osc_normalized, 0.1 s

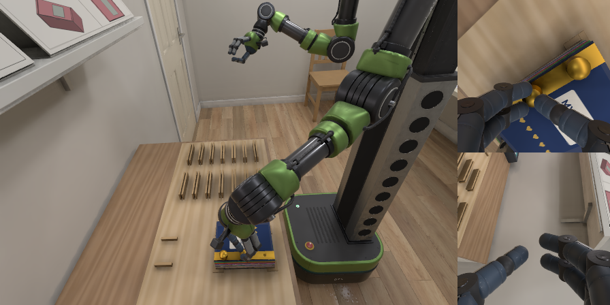R 500 -194 1181, 70 68 -21, 15 15 98, 11, tips 0 -14 145, 12 14 147, -12 14 147. L 509 486 882, -9 9 -99, 73 -67 -13, 3, tips 0 9 142, 12 -10 146, -12 -12 146. Base. Camera 505 800 1452, 4 -79 -62, -100 0 -7

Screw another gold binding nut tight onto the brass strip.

[0.000, 0.000, 0.000, 0.000, 0.000, 0.000, 0.83, 0.000, 0.000, 0.000, 0.000, 0.000, 0.000, 0.000, 0.000, 0.000, -0.002, -0.004, -0.006, 0.013, -0.003, -0.305, 1.00, 0.000, -0.012, -0.006, 0.000, 0.006, -0.006, 0.000, 0.006, -0.006, 0.000, 0.000, 0.000]
